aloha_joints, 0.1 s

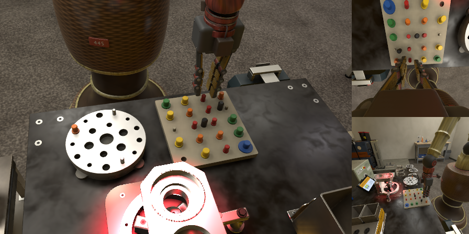R joints -41 14 40 99 0 27 20, 401 322 63, 0 0 -100, 35 -94 0, 24. Torso joints 143. Base. Camera 920 265 547, -65 0 -76, -10 99 8
[-0.715, 0.246, 0.693, 1.723, -0.001, 0.475, 0.354, 0.18, 0.143, 0.000, 0.000, 0.000]

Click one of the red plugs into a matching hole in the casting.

[-0.715, 0.261, 0.698, 1.714, -0.001, 0.465, 0.354, 0.18, 0.143, 0.000, 0.000, 0.000]
